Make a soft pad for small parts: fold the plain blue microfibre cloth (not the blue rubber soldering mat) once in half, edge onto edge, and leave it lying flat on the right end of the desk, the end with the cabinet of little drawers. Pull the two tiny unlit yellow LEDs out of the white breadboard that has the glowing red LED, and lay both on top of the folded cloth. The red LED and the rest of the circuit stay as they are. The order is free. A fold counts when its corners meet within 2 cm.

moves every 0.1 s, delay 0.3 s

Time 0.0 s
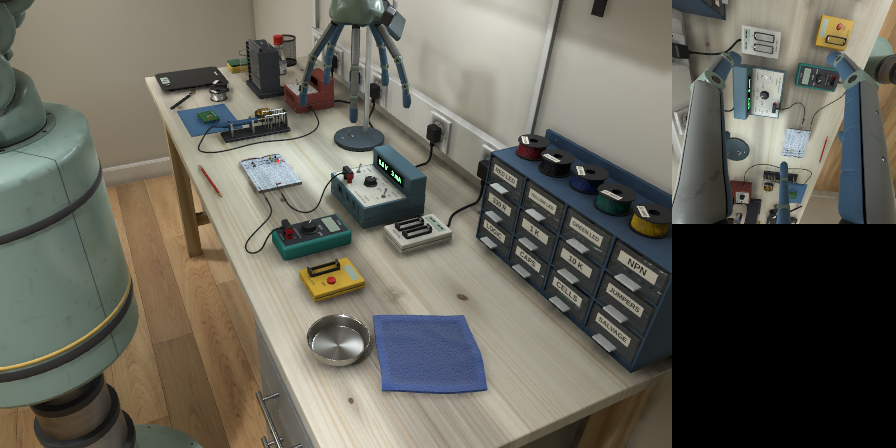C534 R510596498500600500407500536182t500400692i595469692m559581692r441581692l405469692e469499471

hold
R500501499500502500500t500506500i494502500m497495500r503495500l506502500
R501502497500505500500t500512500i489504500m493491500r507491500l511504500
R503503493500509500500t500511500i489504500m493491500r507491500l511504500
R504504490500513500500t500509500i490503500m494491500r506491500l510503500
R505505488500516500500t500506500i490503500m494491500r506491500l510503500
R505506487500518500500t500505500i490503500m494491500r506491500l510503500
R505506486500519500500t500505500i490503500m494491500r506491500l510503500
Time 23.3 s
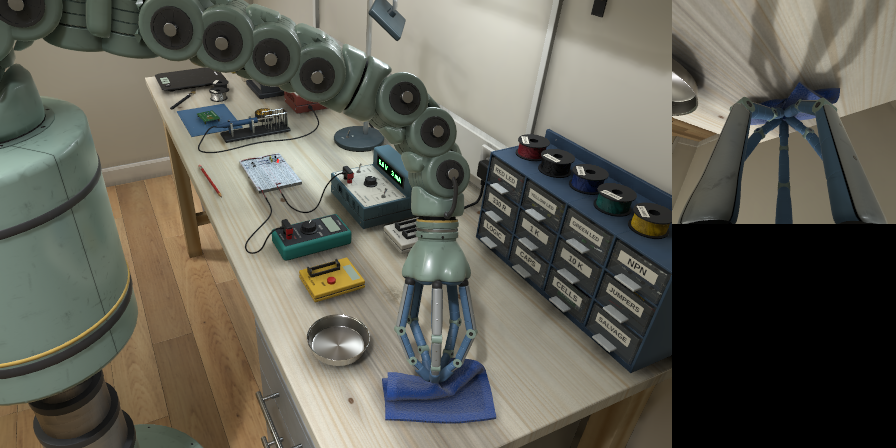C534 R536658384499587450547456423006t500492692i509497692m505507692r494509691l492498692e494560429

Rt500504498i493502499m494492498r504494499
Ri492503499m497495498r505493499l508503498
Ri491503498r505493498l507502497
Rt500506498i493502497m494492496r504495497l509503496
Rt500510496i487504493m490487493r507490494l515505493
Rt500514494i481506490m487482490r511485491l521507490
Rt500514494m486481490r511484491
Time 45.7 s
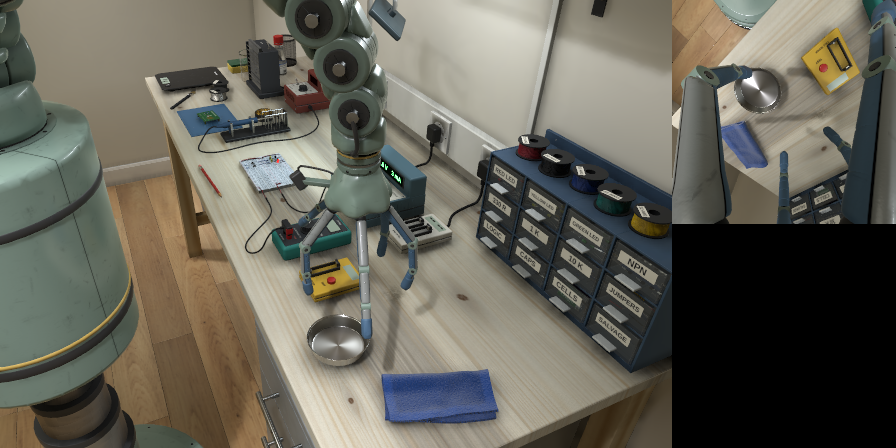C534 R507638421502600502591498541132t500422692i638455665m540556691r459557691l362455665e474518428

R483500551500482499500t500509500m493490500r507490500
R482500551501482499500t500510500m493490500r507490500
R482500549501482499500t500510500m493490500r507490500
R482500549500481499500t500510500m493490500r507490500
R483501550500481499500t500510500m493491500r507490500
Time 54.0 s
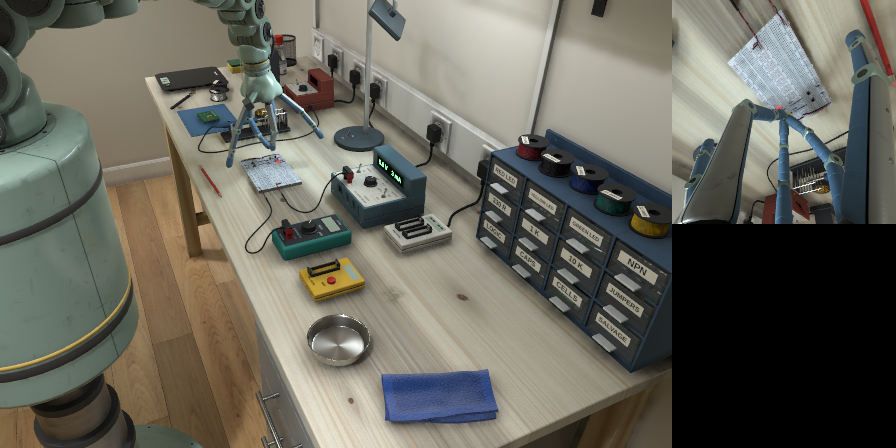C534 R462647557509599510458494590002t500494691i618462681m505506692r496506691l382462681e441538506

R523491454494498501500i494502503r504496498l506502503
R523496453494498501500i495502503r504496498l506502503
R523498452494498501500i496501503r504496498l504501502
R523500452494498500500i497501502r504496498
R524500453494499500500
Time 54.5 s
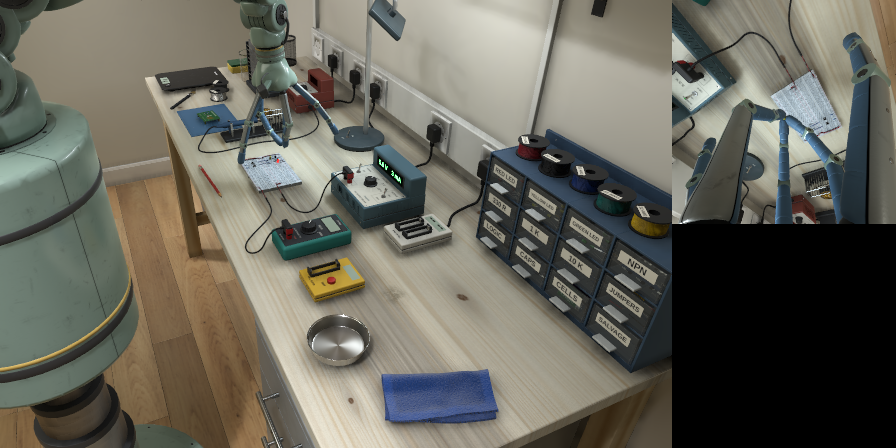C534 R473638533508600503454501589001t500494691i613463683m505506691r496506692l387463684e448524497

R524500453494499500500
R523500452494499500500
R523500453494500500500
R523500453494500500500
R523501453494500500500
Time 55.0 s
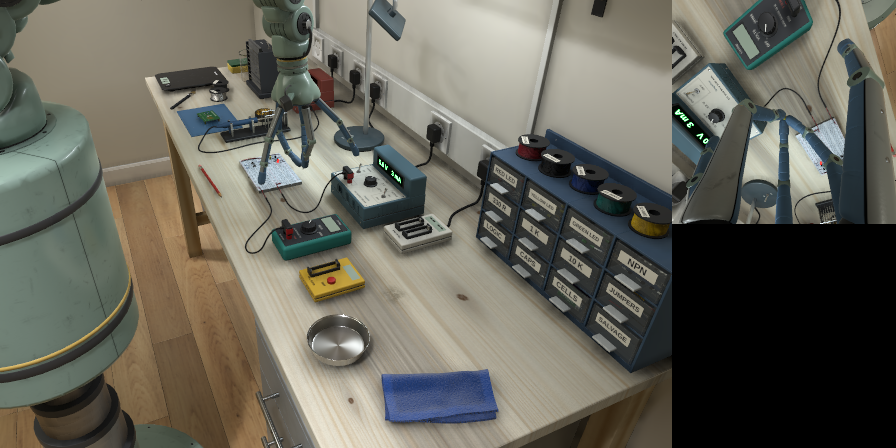C534 R486638506507600493452509587001t500494691i609464686m505506691r496506692l390464685e457520486

R523500452494500500500
R523500452494500500500
R524500453495500500500
R524500453495501500500
R524500453494501500500
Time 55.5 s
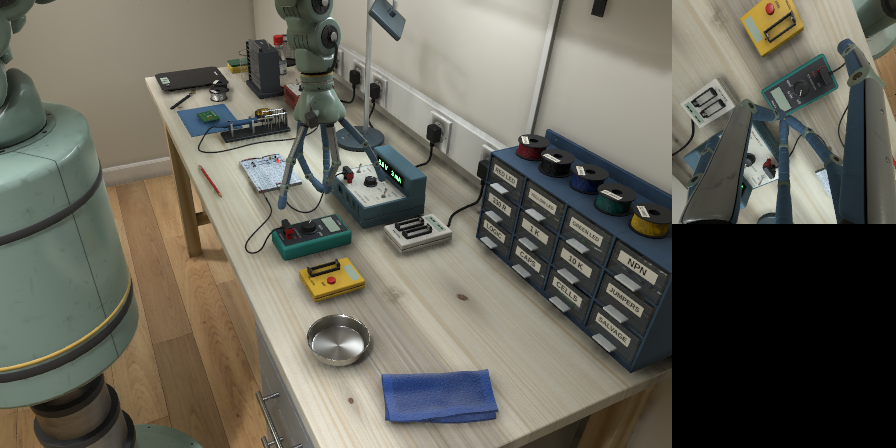C534 R498638480506598484451517586001t500494691i609464686m505506691r496506692l390464685e467519473

R523500453494500500500
R523500453494500500500
R523500453494501500500
R522501453494501500500
R523501453495500499500
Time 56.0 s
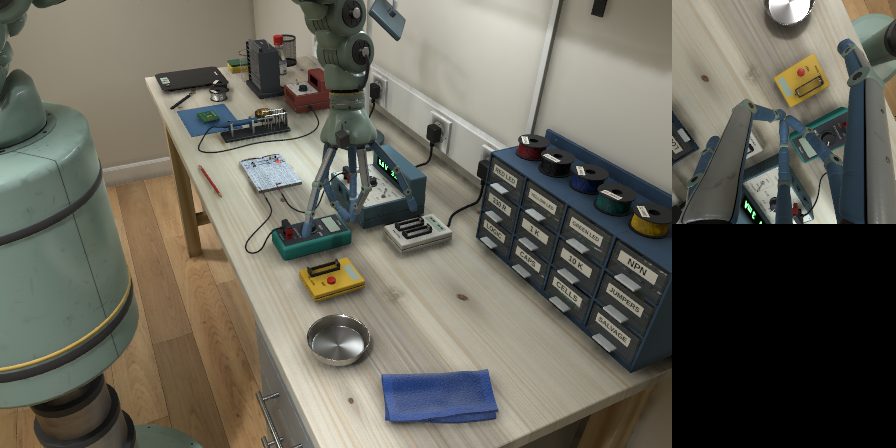C534 R510638453505597475452524584001t500494691i610464686m505506691r496506692l390464685e478521459

R524500453495500499500
R524499453494500500500
R523500453494499500500
R523501453494499500500
R523502452494499500500
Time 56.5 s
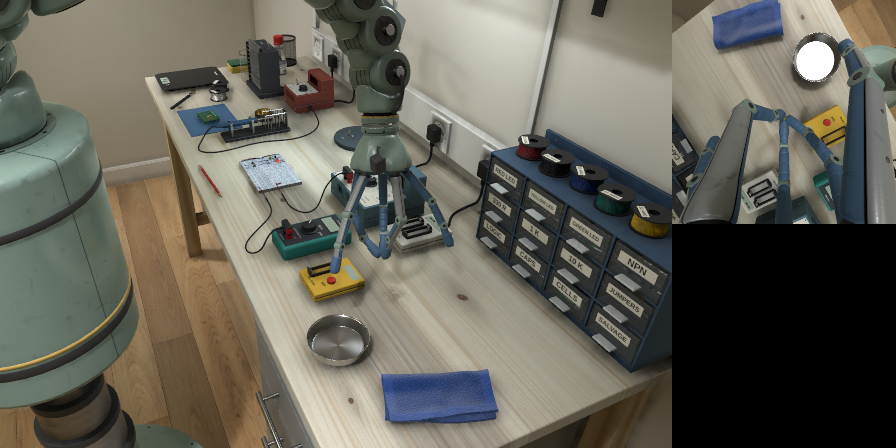C534 R523638427504594466452532582001t500494691i610464686m505506691r496506692l390464685e487526444

R523504453494499500500
R523507454494498500500
R521513455494498500500
R522518457495498500500
R519523464495498500500
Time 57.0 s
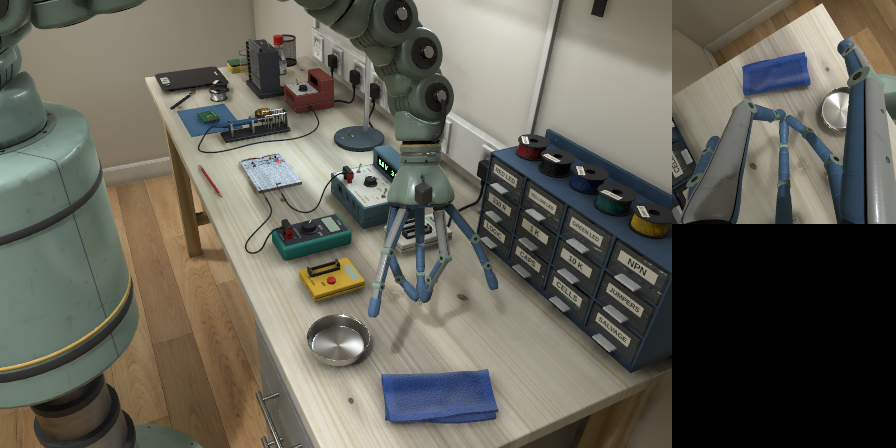C534 R535639400503590456450539577001t500494691i610464686m505506691r496506692l390464685e494536430

R513525472495498500500
R509525484
R504525492
R501522497
R501517500
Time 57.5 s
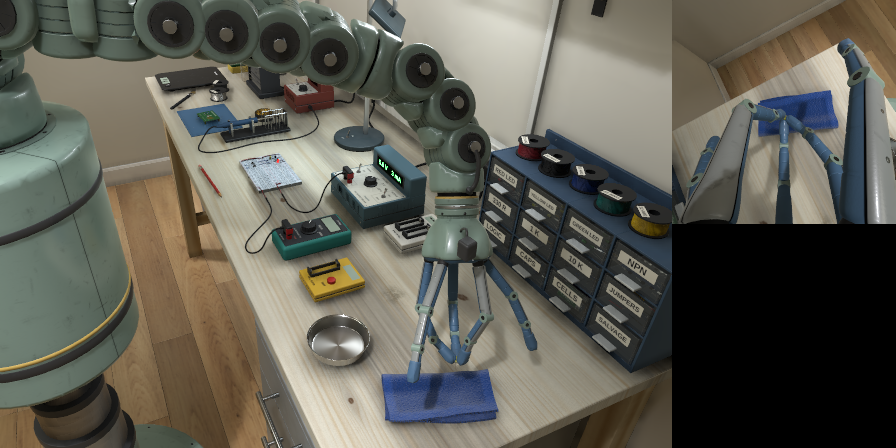C534 R544649380502586449448545572001t500494691i610464686m505506691r496506692l390464685e497557422

R500515500
R501509500
R501504501
R500502501
Ri499500500m496494497r504496498l501500501
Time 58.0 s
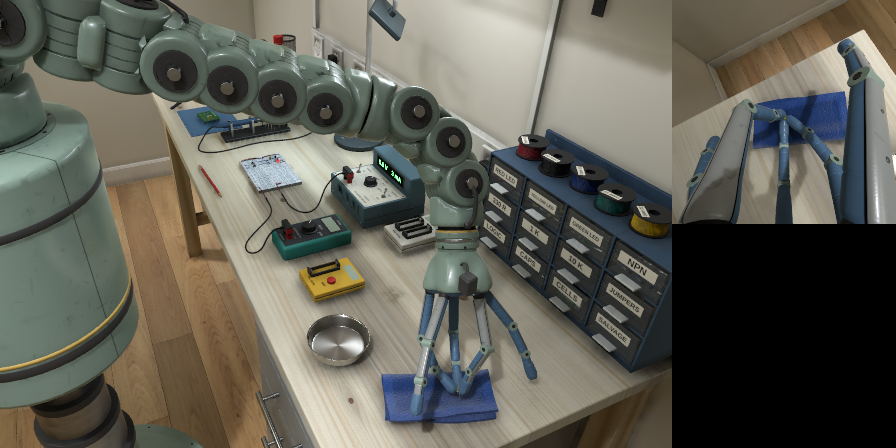C534 R545659379503586448447545572001t500494691i610464686m505506691r496506692l390464685e496569421

Rr504496498
Rt500505498m497496498r503497498
Rt500501500i501500500m499499500r501499500l500500499
Rt500499500m500501500r500501500
Rt500498500m501501500r499501500
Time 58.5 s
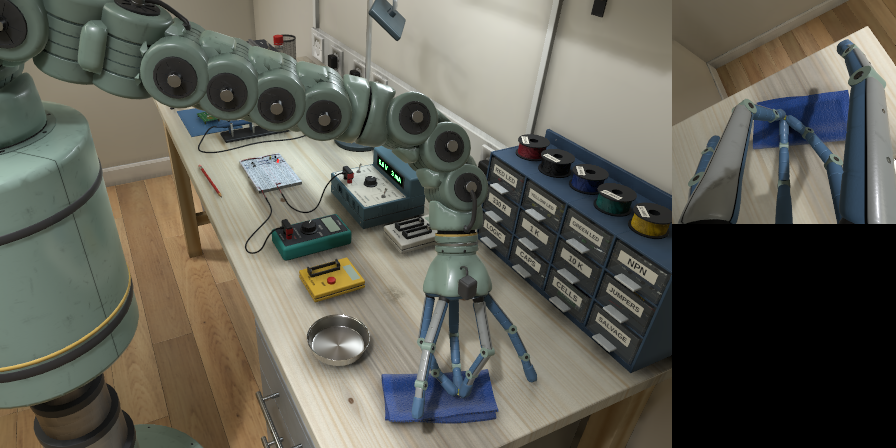C534 R545660379504586448448546572001t500494691i608465686m505506691r496506692l391464686e496569421

Rm501502500r499502500
Rt500498500m502502500r498502500
Rt500493500i508497495m504505500r496506500l491497496
Ri518494489l486495492
Ri521493486l484495489
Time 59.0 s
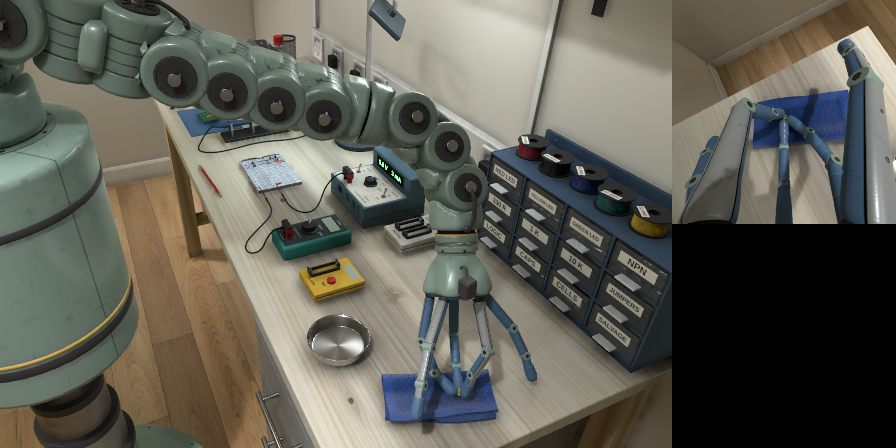C534 R545660379504586448448546572007t500491692i610464686m506508692r494508692l390464685e496569421

Ri517494487l483495488
Ri511496491l487496490
Ri507498494l491497493
Rl496499496
Ri501500499l497499497
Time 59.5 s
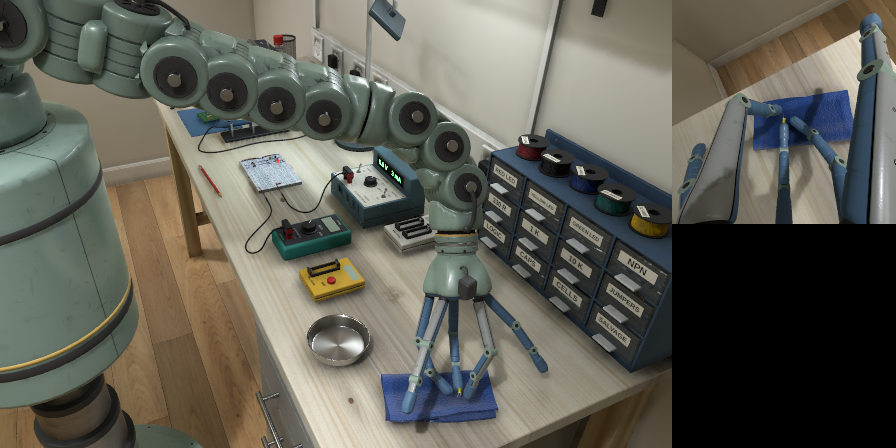C534 R545660379504586448448546572018t500485692i634456669m509513692r491512692l366457670e496569421

Ri503499497
hold
R500498501i504499496
R500494503
R500490505
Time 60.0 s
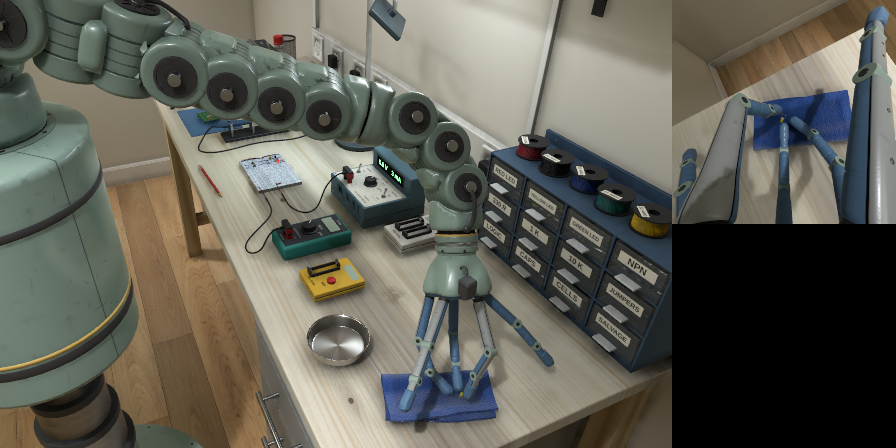C534 R545660379504586448448546572018t500485692i636456668m509513692r491512692l362455666e496569421

R500487505i504499496
R499486503
R499487502
R500490501
R500494500
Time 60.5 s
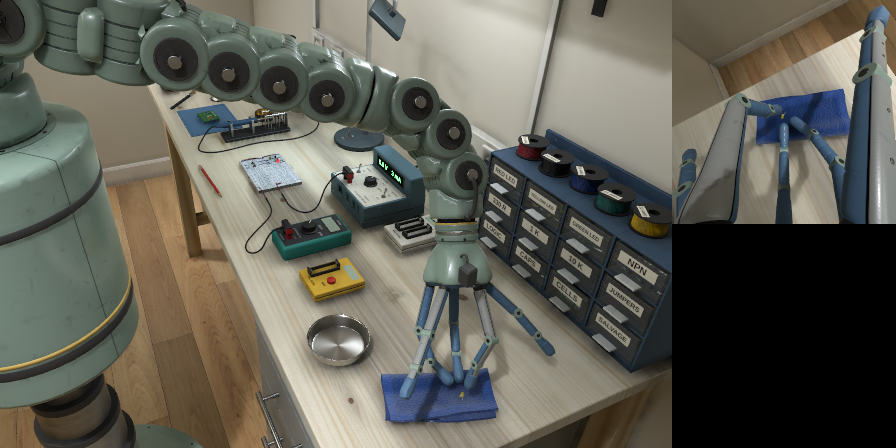C534 R545655381504586448448546572019t500485692i636456668m509513692r491513692l362455666e497561423

hold
hold
hold
R500492501t500501500i502499497m499499500r501499500
R498482504t500506498i501500499m497496498r503496498l503501503
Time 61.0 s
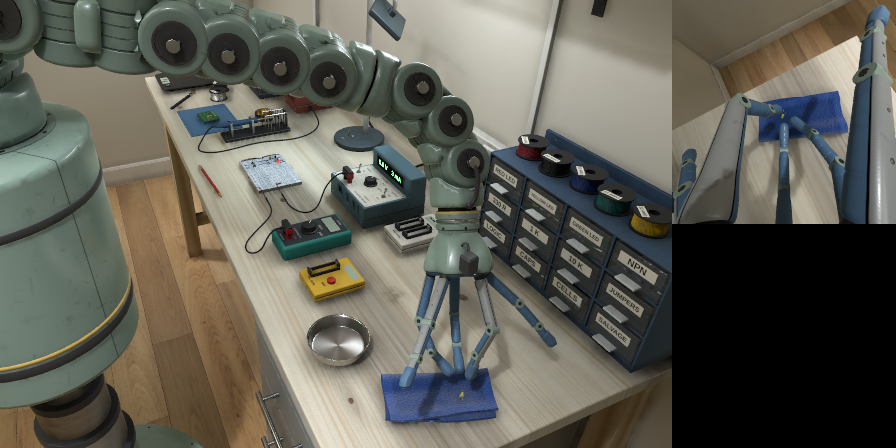C534 R545652381504586448448546572019t500485692i636456668m509513692r491513692l362455666e497558423

R493475516502501500500t500502500i503499497m498498500r502498500l499500500
R487474528504502499500t500502499i504499496m498498499r502498499l500500501
R482478539504502499500t500505498i501500499m497496498r503496498l505502505
R478484545505502500500t500501500i504499496m500499500r500499500l500500499
R477491548506502500500t500504499i503499497m498497499r502497499l501500500
